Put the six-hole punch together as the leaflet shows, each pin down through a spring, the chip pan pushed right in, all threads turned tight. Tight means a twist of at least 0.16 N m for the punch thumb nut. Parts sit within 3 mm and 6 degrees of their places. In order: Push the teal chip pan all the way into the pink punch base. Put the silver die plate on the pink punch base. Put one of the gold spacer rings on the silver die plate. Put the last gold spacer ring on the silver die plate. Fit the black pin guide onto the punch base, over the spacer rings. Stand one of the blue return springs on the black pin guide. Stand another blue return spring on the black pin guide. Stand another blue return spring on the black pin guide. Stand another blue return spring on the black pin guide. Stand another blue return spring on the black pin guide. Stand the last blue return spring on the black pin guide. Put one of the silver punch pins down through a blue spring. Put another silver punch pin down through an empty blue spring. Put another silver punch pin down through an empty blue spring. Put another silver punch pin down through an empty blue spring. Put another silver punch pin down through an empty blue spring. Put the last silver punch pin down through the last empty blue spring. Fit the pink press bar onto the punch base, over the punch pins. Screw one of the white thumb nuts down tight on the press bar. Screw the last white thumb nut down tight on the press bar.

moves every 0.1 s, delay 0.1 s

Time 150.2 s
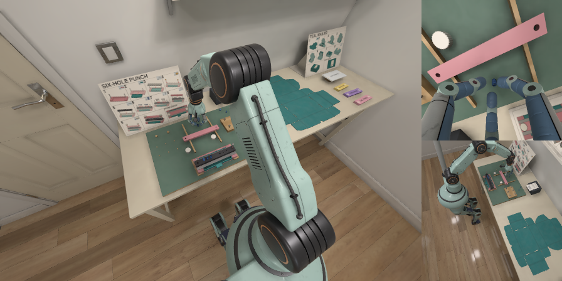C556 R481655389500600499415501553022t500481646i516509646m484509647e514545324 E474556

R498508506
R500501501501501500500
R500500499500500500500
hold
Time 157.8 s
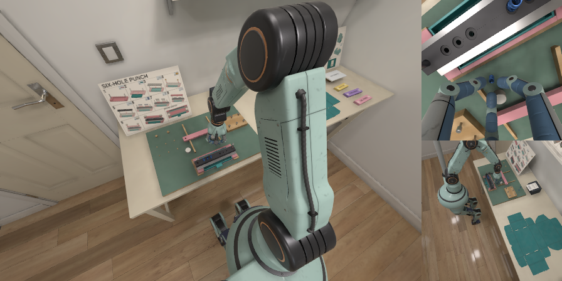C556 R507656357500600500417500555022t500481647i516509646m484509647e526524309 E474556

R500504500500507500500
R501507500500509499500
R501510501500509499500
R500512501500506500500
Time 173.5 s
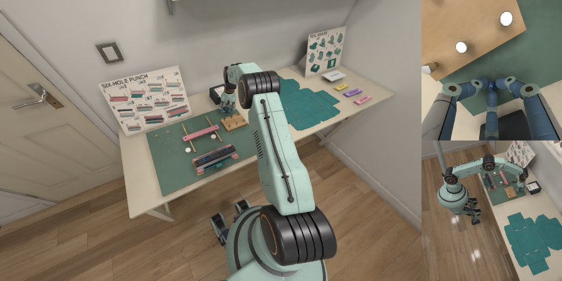C556 R526663421500600500417500555014t500486646i512508647m487508647e535565342 E474556

Rt500505500i495497500m504497500
Rt500505500i495497500m505498500
Rt500501499i497498498m502499499
Rt500504497i493496495m506497496
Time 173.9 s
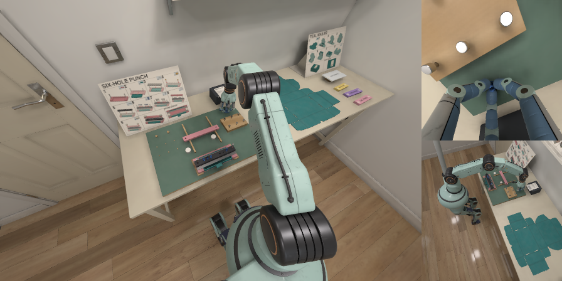C556 R526663421500600500417500555008t500489647i510506648m489506648e535565342 E474556

Rt500507496i489494493m510494494
Rt500509495i489494493m511494493
R500493498t500508496
R499482494m510494494
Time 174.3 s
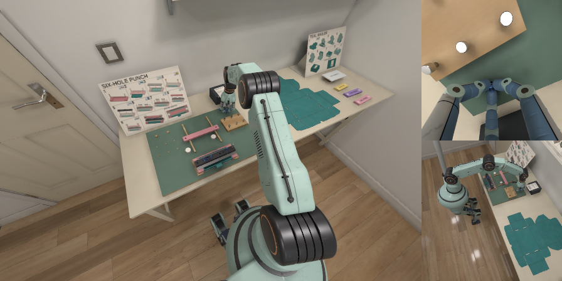C556 R526662421500600500417500555006t500489646i509505646m490506646e535564341 E474556

R498475483
R496477467
R494481455
R494487450
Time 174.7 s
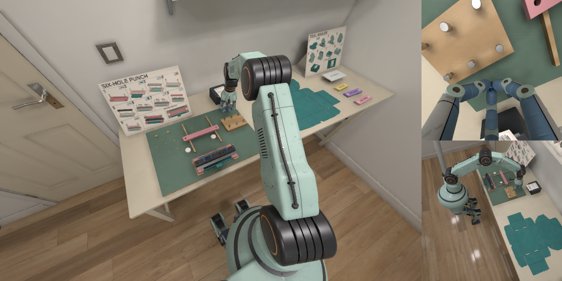C556 R524652408500600501417499555006t500489646i509505646m490505646e534547332 E474556

R494491450
R494492449
R494492449
R494492448
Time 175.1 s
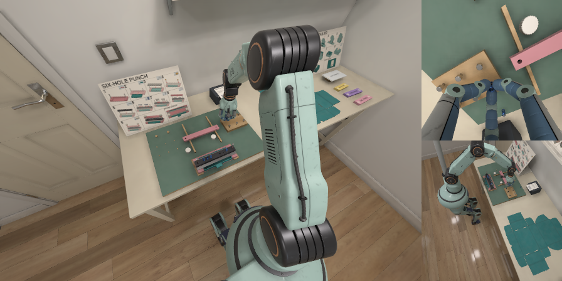C556 R522648386500600501417499555006t500489646i509505646m490505646e533530319 E474556

R494492448
R493492449
R493492450
R494492450
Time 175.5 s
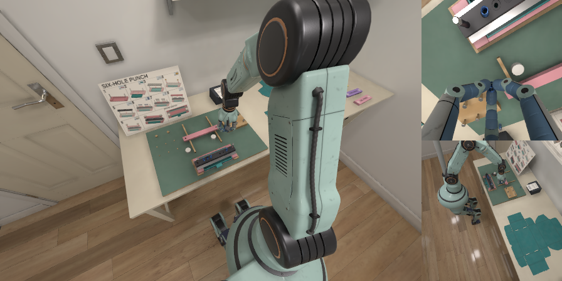C556 R519645363500600501417499555006t500489646i509505646m490505646e533519304 E474556

R494494449
R494498449
R495507460
R497519476
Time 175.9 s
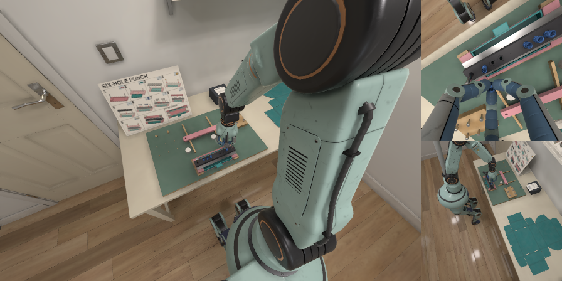C556 R517644342500600501417499555006t500489646i509505646m490505646e533512292 E474556

R498520489
R499511496
hold
hold
